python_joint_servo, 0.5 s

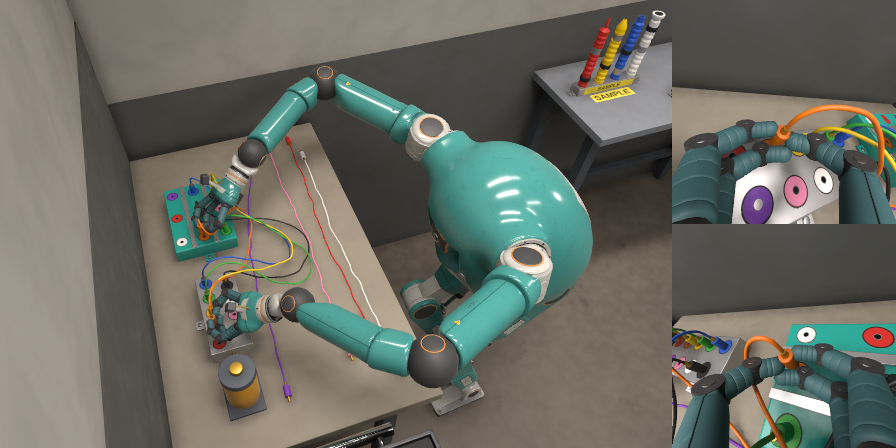R joints 120 82 -90 96 82 -25 133, 727 -223 77, 73 41 -55, 28 -91 -30, 0, tips 0 -8 129, 12 15 133, -12 -2 127. L joints 126 59 -93 90 -130 30 -6, 752 40 78, 75 -44 -49, -30 -89 33, 0, tips 0 9 130, 12 -13 132, -12 1 126. Torso joints 295. Base. Camera 708 741 1162, -22 -61 -76, -94 33 0
right.servo_j([2.101, 1.440, -1.569, 1.668, 1.431, -0.431, 2.320])
right.gripper.move(0.000)
right.move_thumb(0.000, -0.008, 0.129)
right.move_index(0.012, 0.015, 0.133)
right.move_middle(-0.012, -0.002, 0.127)
left.servo_j([2.203, 1.024, -1.628, 1.570, -2.271, 0.519, -0.112])
left.gripper.move(0.000)
left.move_thumb(0.000, 0.009, 0.130)
left.move_index(0.012, -0.013, 0.132)
left.move_middle(-0.012, 0.001, 0.126)
torso.move(0.295)
base.move(0.000, 0.000, 0.000)

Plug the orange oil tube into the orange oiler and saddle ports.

right.servo_j([2.084, 1.444, -1.571, 1.677, 1.407, -0.416, 2.337])
right.move_thumb(0.000, 0.003, 0.122)
right.move_index(0.012, -0.002, 0.124)
right.move_middle(-0.012, -0.005, 0.125)
left.servo_j([2.232, 1.017, -1.664, 1.557, -2.173, 0.525, -0.175])
left.move_thumb(0.000, 0.000, 0.126)
left.move_index(0.012, 0.005, 0.121)
